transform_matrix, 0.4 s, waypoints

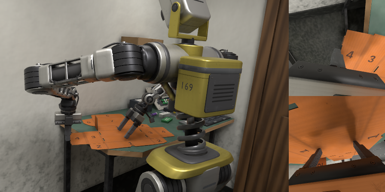R 429 -14 818, 12 57 -81, -98 20 0, 101. L 483 246 809, 0 0 -100, -20 -98 0, 0. Base. Camera -542 572 1257, 79 -57 -21, -57 -82 8
right matrix: -0.166 -0.979 0.120 0.429 -0.794 0.205 0.572 -0.014 -0.585 -0.001 -0.811 0.818; gripper: 0.101
left matrix: 0.979 -0.202 0.000 0.483 -0.202 -0.979 0.004 0.246 -0.001 -0.004 -1.000 0.809; gripper: 0.000
base: 0.000 0.000 0.000

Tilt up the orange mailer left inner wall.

right matrix: -0.167 -0.979 0.117 0.428 -0.800 0.204 0.564 -0.014 -0.576 0.001 -0.818 0.809
left matrix: 0.979 -0.203 -0.001 0.482 -0.203 -0.979 0.005 0.236 -0.002 -0.004 -1.000 0.832
